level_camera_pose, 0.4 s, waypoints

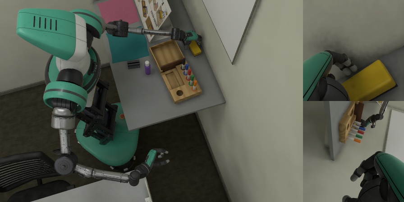R 14 1586 380, 90 42 12, -13 -1 99, 17, tips 15 24 124, 15 69 126, 6 44 74, -10 40 66, -21 39 59. L 205 1723 1154, 12 99 6, -90 13 -42, 66, tips 15 -7 124, 24 -87 125, 6 -88 125, -10 -40 66, -22 -39 59. Base. Camera 1761, -4 92 40, 100 4 0
R503897345590542512487499599017t500500500i500500500m500500500r500500500l500500500 L551931538512599506410513458066t500500500i500500500m500500500r500500500l500500500 B500500500

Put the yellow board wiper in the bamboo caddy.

R504897345590542512487499599017m500499500l500499499 L551931538512599506410513458053t500494500i500507500m500507500
